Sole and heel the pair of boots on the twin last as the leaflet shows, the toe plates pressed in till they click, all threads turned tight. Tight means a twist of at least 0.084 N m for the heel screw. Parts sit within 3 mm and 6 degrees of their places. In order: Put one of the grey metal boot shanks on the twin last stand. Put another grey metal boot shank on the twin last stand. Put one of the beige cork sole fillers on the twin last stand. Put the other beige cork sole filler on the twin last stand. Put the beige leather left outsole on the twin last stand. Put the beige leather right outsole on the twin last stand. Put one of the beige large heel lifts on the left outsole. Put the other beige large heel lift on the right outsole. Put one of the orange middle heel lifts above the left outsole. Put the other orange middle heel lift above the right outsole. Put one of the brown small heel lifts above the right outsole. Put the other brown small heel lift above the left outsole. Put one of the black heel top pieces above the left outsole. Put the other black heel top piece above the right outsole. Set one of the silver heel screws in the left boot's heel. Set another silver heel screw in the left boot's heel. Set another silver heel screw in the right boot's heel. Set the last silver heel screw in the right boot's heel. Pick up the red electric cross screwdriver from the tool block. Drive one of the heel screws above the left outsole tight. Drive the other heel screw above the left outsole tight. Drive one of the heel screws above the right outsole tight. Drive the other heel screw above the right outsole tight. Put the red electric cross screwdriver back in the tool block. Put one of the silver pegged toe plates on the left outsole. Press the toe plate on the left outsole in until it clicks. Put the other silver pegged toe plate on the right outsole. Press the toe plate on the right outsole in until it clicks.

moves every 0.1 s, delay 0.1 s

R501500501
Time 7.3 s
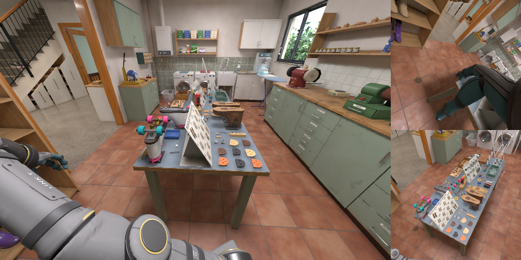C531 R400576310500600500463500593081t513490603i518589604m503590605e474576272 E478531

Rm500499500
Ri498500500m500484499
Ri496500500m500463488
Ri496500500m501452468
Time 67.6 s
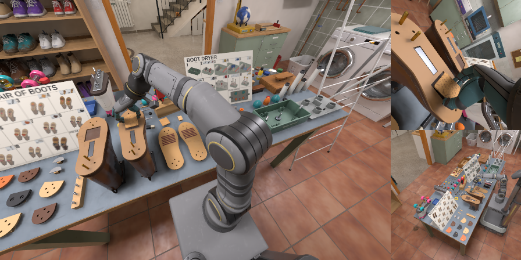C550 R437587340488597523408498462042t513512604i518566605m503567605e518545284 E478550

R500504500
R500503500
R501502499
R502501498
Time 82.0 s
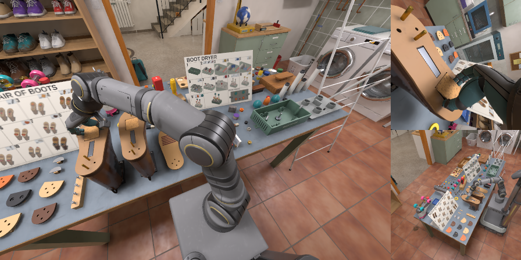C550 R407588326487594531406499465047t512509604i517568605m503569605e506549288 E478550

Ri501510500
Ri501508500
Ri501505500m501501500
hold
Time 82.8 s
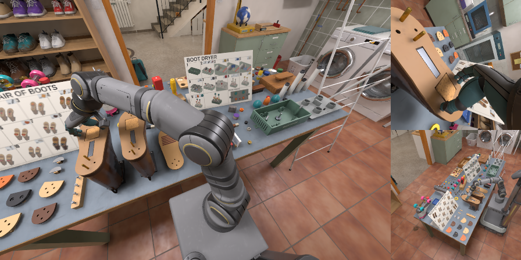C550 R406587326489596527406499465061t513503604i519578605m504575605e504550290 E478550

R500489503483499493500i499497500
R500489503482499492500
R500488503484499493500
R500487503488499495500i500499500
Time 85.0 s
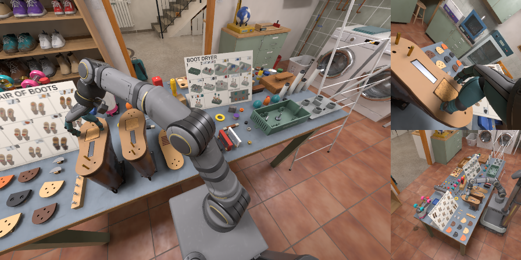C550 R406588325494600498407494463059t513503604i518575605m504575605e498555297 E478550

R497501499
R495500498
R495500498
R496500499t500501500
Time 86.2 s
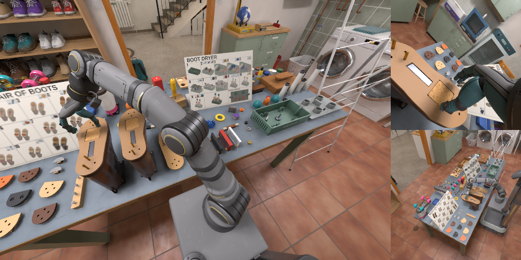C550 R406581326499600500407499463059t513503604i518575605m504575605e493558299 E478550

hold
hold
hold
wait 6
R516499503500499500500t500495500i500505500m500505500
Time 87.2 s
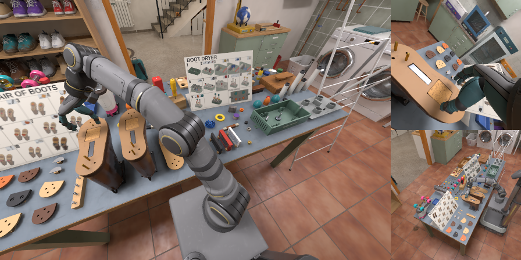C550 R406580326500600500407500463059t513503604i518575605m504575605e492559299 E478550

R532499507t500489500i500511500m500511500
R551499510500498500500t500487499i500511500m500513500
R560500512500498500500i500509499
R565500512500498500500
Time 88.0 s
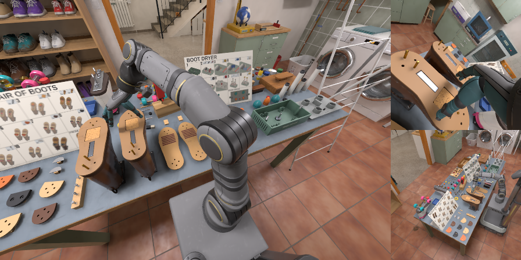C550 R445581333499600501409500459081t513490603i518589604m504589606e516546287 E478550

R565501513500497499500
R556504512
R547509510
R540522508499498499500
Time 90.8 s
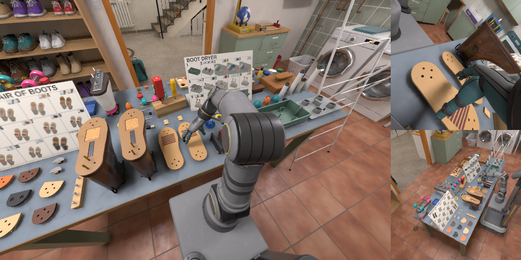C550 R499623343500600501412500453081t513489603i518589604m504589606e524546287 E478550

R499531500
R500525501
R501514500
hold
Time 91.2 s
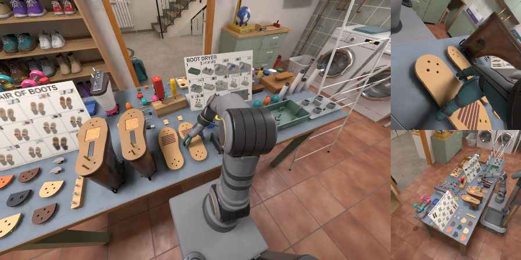C550 R499633343500600500412500453081t513489603i518589604m504589606e523547291 E478550

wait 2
Rt500504502i500497501m500497500
Rt500506501i500495501m500495500
hold
Rt500506500i500496500m500496499
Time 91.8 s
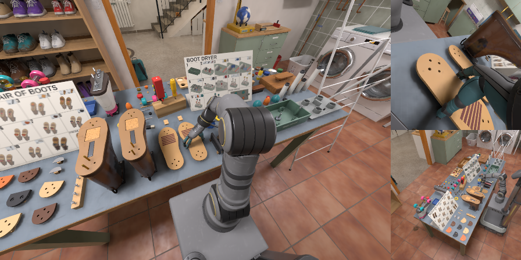C550 R499633343500600500412500453080t513493604i518586605m504586606e523547291 E478550

Rt500501501i500501500m500496500
Rm500495500
Rt500510501i500493501m500498500
Rt501529500i500481502m500493500
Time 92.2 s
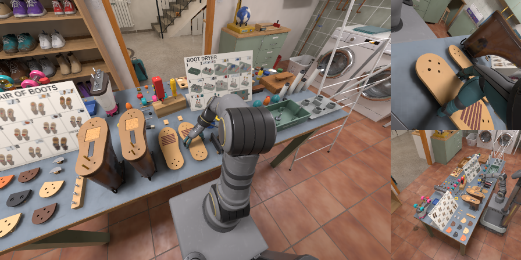C550 R499633343500600500412500453079t513493604i518586605m504583605e523547291 E478550

R500500501t502544496i499472501m500487500
Rt502546494i499470500m500484500
hold
hold
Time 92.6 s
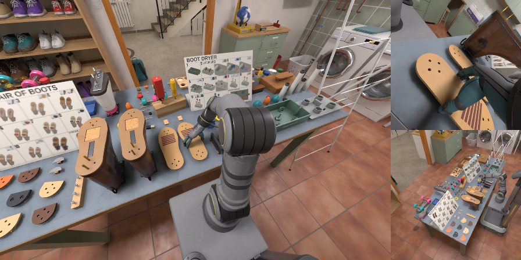C550 R499633343500600500412500453073t513498605i518583605m504583605e523547291 E478550

R499486500m500483499
R497471499
R490455496
R481446493
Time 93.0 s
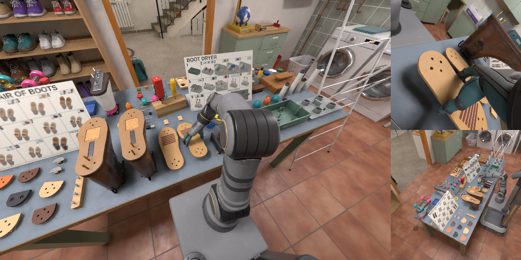C550 R498625343500600500412500453073t513498605i517583605m504583605e524546287 E478550

R473442490
R469441489
R467442488501500500500
R466443488
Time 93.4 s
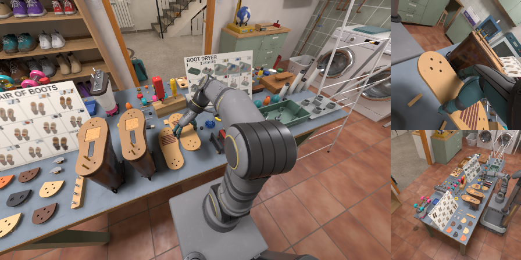C550 R488604339501600500412501453073t513498605i517583605m504583605e525545278 E478550

R466443487
R466445487
R466453487500500501500
R464462487
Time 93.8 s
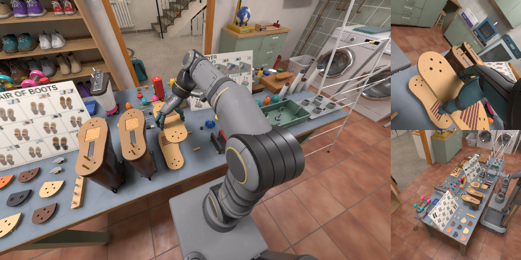C550 R475584334501600501412501453073t513498605i517583605m504583605e524544276 E478550

R456472484
R447477481501499501500
R441484478
R439488477
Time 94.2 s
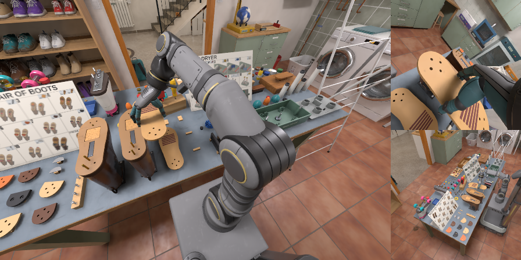C550 R457575327500600502412501453073t513498605i517583605m504583605e522545279 E478550

R439494476501500501500
R439498476
R439503477501500502500
R439507478501500502500
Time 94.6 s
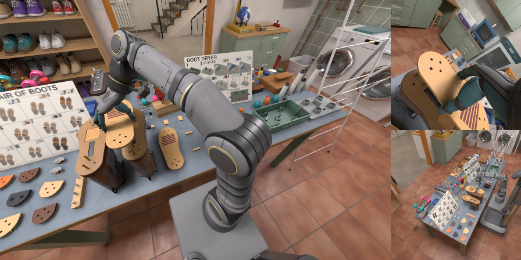C550 R436574319500600503412501452073t513498605i517583605m504583605e515546284 E478550

R442510479
R448511481501500501500
R462511486
R476511492501500501500
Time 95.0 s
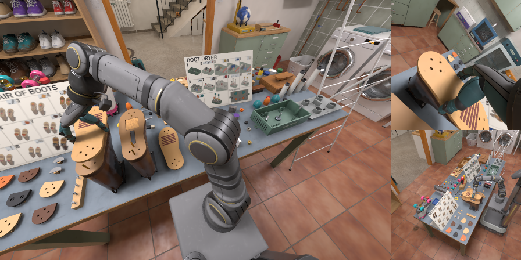C550 R416578311499600504412501452073t513498605i517583605m504583605e506549290 E478550

R489508498
hold
R500500501
hold
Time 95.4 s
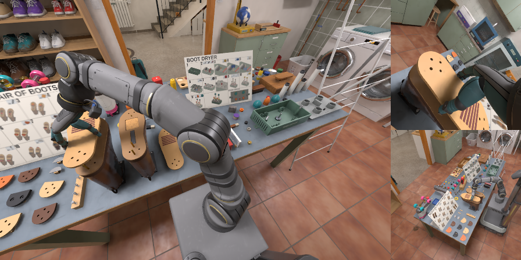C550 R413580311499600504412501452073t513498605i517583605m504583605e504550291 E478550

hold
hold
hold
R502499501
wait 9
R501500501501501501500
R501502500502502501500
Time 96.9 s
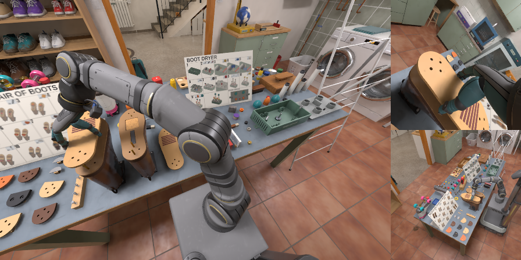C550 R414580311498600505412501453073t513498605i517583605m504583605e505550290 E478550

R502505500503503502500
R502506500503504502500
R502506501
R501506501501502501500
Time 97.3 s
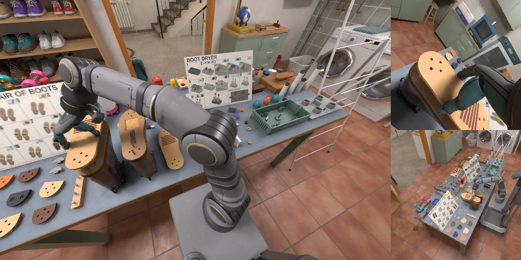C550 R414582311497600508410500456073t513498605i517583605m504583605e507548288 E478550

R501506501
R501505500
R501505500
R501505500
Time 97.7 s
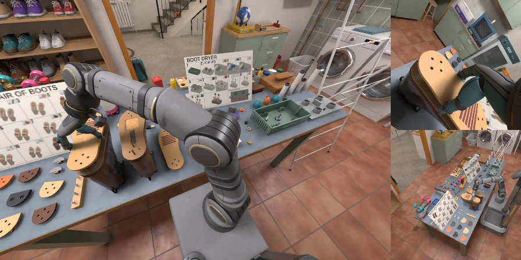C550 R414584311496600508410500457073t513498605i517583605m504583605e508548287 E478550

R500505501
R501505501t502543494i500469500
R501505501
R501505501
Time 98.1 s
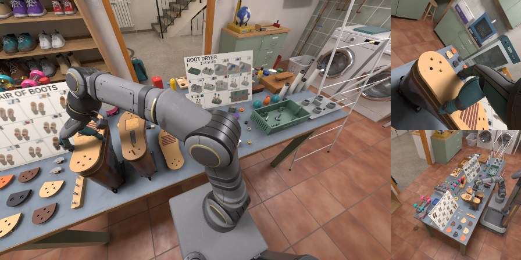C550 R414586311496600508410500457073t513498605i518583605m504583605e508548287 E478550

R501505501
R501506501
R501506501
R501505501
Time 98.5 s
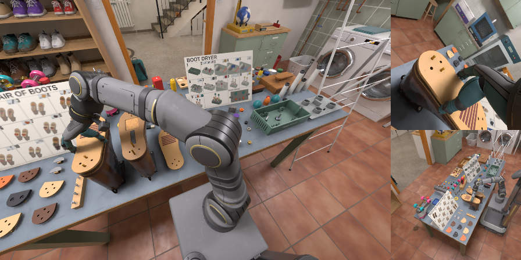C550 R414589311496600508410500457073t513498605i518583605m504583605e508548287 E478550

R501504500
hold
hold
R501500501
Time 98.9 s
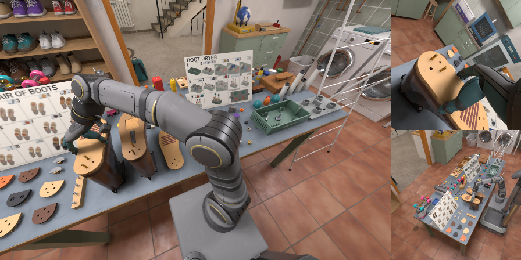C550 R414589311496600508410500457073t513498605i518583605m504583605e509548287 E478550

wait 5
Rt502528499i499479501m500489500
Rt500507501i500495501m500497500
Rt500499500i500501500m500501500
Rt500499500i500501500m500502500
Rt500499500i500501500m500502500
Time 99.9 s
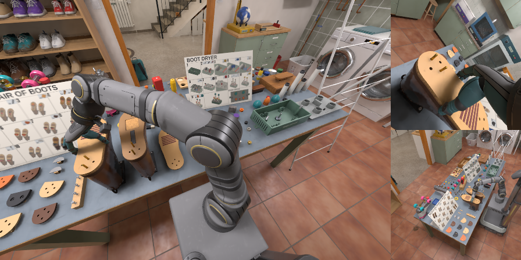C550 R414590311496600508410500457078t513495604i518586605m504585605e509548287 E478550

Rt500499500i500501500m500502500
Rt500496499i500503499m500504500
Rt500495499i500503499
hold
Ri500501500
hold
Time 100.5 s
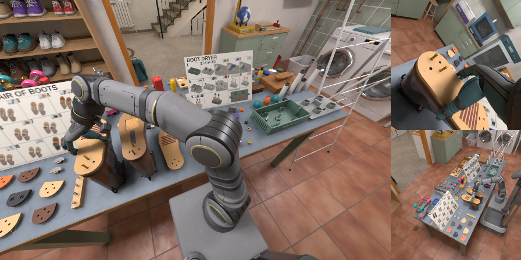C550 R414590311496600508410500457081t513490603i518590604m504589605e509548287 E478550

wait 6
R500500501
hold
hold
R501499501
hold
R501494501
R501481501
R503466501
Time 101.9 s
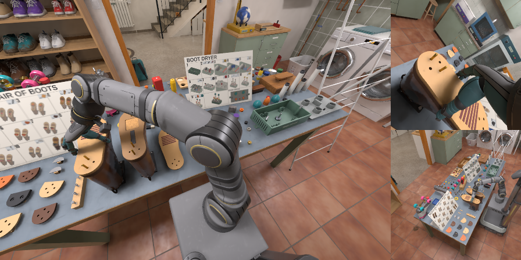C550 R414589311496600508410500457081t513490603i518590604m504589605e508548287 E478550

R511455504
R522455509499499499500
R539467516
R552483521498499499500
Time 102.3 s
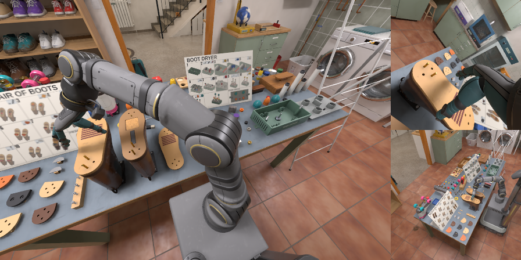C550 R419574312497600508410501456081t513490603i518590604m504589605e510547287 E478550

R561496524497499499500
R563502525497498498500
R563505525497498498500
R563507525497498498500
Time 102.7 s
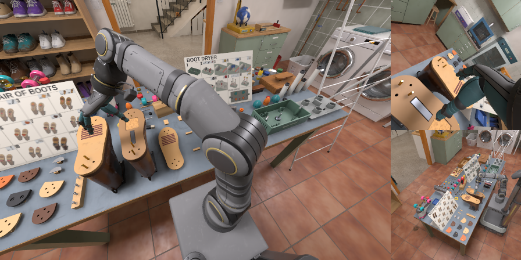C550 R439572320498600505411500455081t513490603i518590604m504589605e519545281 E478550

R560513524
R554519522498498498500
R542526517498499498500
R531533512
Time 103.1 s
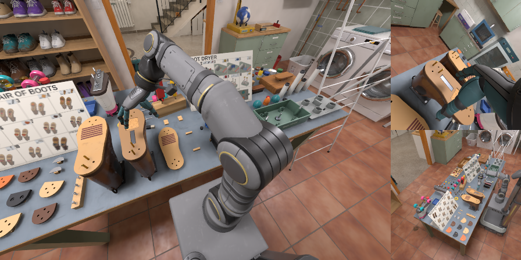C550 R460577328499600503412500453081t513490603i518590604m504589605e523544277 E478550

R520544508
R514554506
R511562505499499499500
R510565505
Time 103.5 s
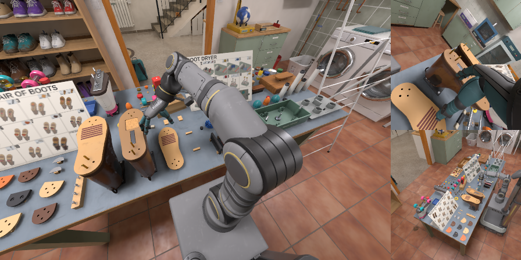C550 R467593331500600501412500453081t513490603i518590604m504589605e524544276 E478550

R509565504
R508559503
R506547503
R505533502
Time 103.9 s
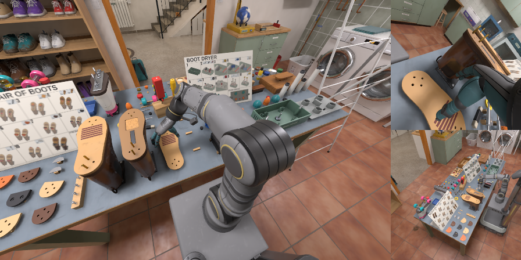C550 R471616332500600500412500452081t513490603i518590604m504589605e522545280 E478550

R503517502
hold
hold
hold
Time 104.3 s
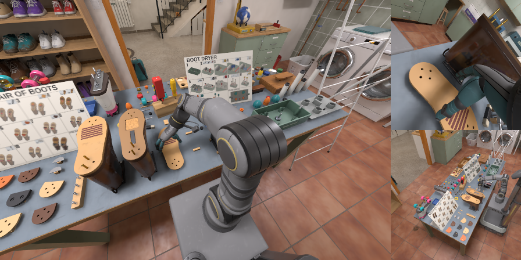C550 R471622332500600500412501452081t513490603i518590604m504589605e522545282 E478550

hold
R500500500
R499500500
hold
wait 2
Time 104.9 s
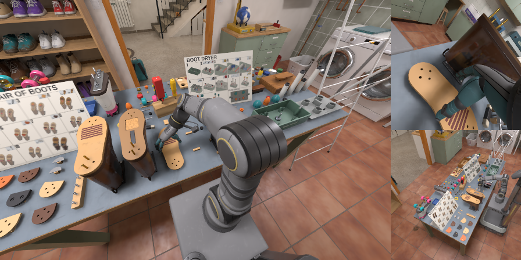C550 R471622332500600500412501452081t513490603i518590604m504589605e522545282 E478550

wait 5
R501513500
R501525500
R501530501499501500500
R500524501
R500514501
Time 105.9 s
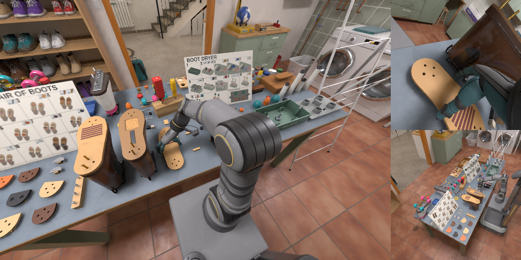C550 R471631332500600500412500453081t513490603i518590604m504589605e520546286 E478550

hold
hold
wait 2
Rt500509501i500491501m499495500
hold
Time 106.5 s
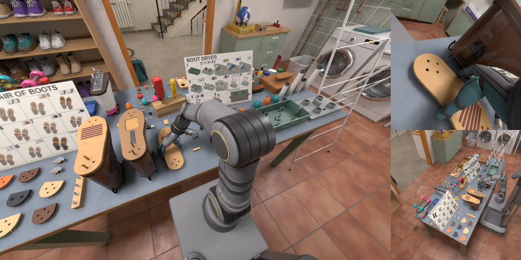C550 R471633332500600500412500453081t513490603i518589604m504589605e520546286 E478550

Rt500508501m500495500
Rt500501500i499500500m500495500
Rm500495500
Rt500510501i499492501m500498500
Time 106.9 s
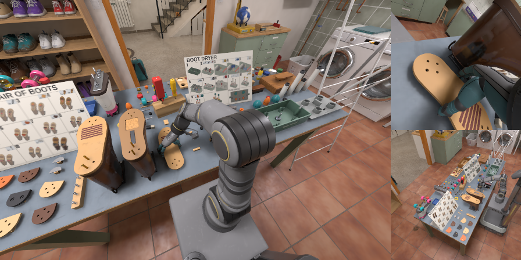C550 R471633332500600500412500453077t513495604i518585604m503584605e520546286 E478550

Rt501527501i500481502m500494501
Rt502543496i500471500m500488500
Rt502547494i499469499m500485500
hold
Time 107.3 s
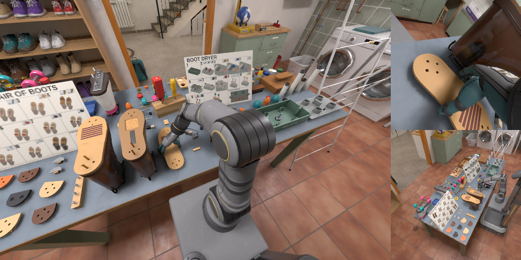C550 R471633332500600500412500453073t513497604i518583605m503583605e520546286 E478550

hold
R501485500
R500468500
R499450500
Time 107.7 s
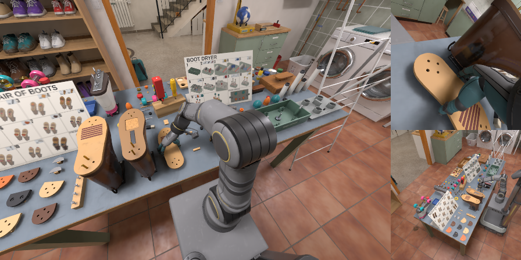C550 R471626332500600500412500453073t512498604i517583605m503583606e521545284 E478550

R498440500
R496435499
R494433498
R493434497501500500500
